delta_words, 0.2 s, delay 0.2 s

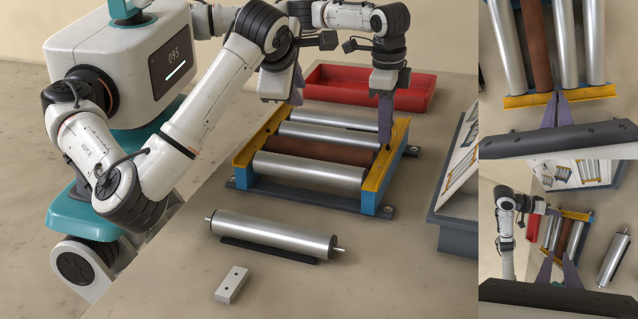R 68 454 989, 22 71 67, -22 71 -67, 22. L 267 646 1147, 1 100 0, 41 0 91, 4. Base. Camera 755, -4 51 86, 100 8 0

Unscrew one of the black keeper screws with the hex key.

R right 0 L down 3 near 1 ccw 7 close 4 B500500500
